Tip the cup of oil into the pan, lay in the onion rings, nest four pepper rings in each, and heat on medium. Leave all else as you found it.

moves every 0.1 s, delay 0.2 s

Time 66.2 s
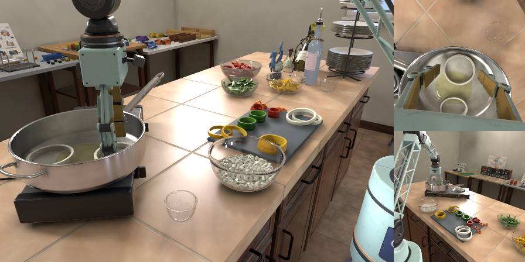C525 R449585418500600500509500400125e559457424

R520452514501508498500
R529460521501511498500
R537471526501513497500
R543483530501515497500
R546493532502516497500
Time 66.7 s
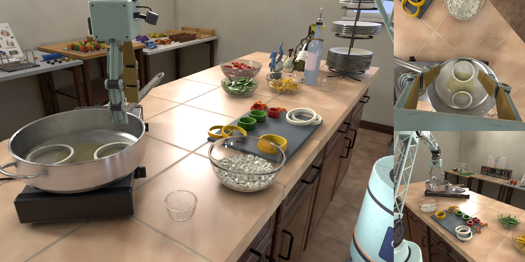C525 R461563427501600501493501400125e574446427

R547503533502517496500
R546509533502517496500
R545512533503516496500
R546513532503516496500
R546514531503516496500
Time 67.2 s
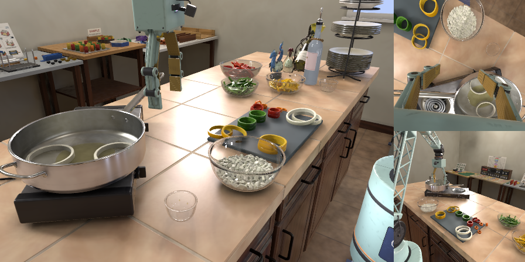C525 R484564443504600502464504407125e590437434

R546515532503517496500
R546513532504516497500
R546513532504516497500
R546514532504516497500
R545514532504516497500
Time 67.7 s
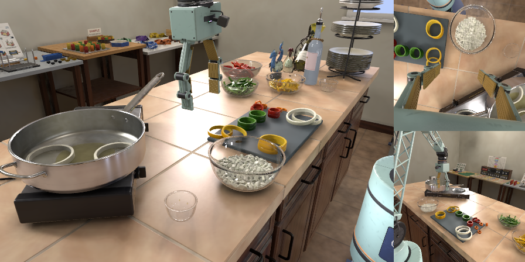C525 R505571458508600504442508419125e601432438

R546514532504516497500
R546514532504516497500
R545514532504516497500
R545513532505516497500
R546514532505516497500
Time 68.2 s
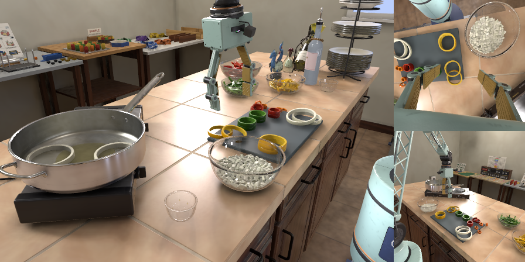C525 R531578476512599506419513442125e614427443

R546514532505516497500
R545513532505516498500
R545514532506516498500
R546514532506516497500
R546514532506516497500
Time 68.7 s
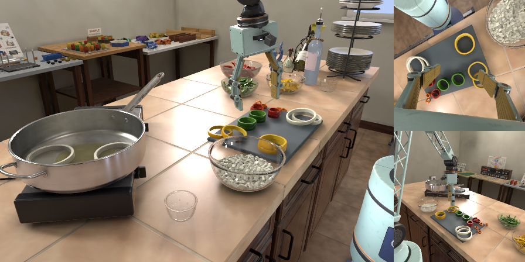C525 R554585492516599507407517469125e622425448

R546513532506515498500
R546513532506514498500
R545514532505511498500
R545514532504508497500
R544513530504505498500
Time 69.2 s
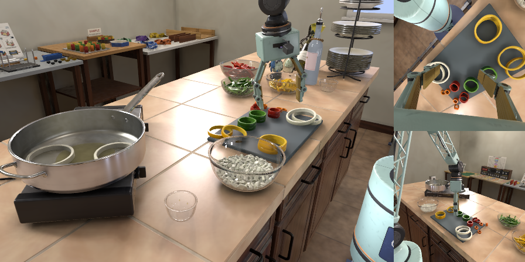C525 R575592506519598509402519493125e628425452

R540512528503503498500
R532510522
R522507516
R511503507
hold
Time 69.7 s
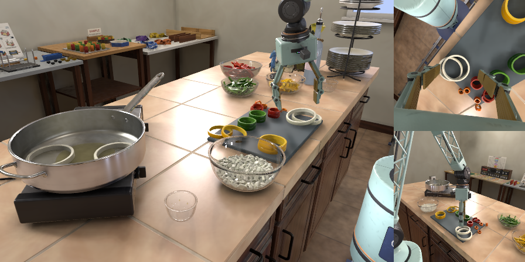C525 R595598520520598509402520501125e632425459

hold
R500501500
hold
hold
R502506501
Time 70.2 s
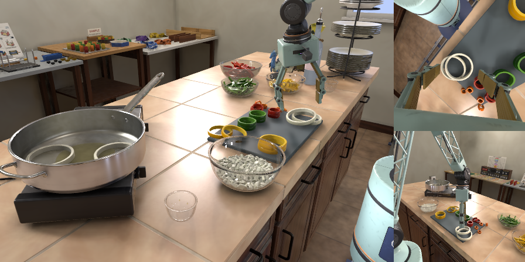C525 R596598521521597511402521501125e632425460

R503513501
R505521502
R506522502
R505520502501500500500
R503513501
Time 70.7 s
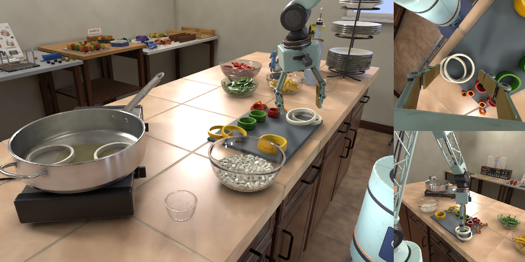C525 R598606522522597510402522501125e628427465

R502506500
hold
R500500500
hold
R500500500500500500479
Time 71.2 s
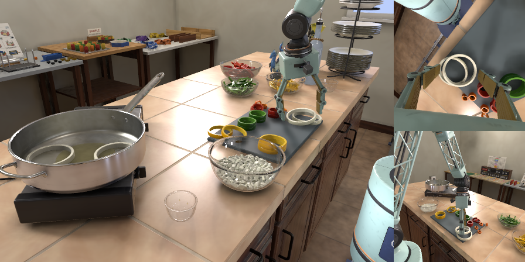C525 R599609522522597511402522501125e626428467

hold
hold
hold
R499499500
R497493498
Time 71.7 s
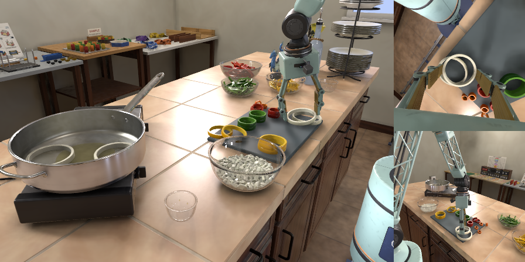C525 R599609522522597511402522501109e626428467

R493485495
R483475488
R473470481
R466469475499500500500
R462472472498500501500
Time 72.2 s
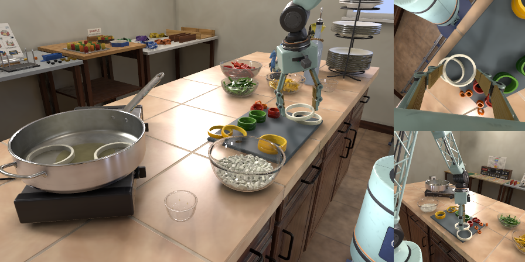C525 R593600518522597513402522501108e629425459

R459474470497500502500
R458476470496499502500
R458477469496499503500
R457478469
R456480468497500503500
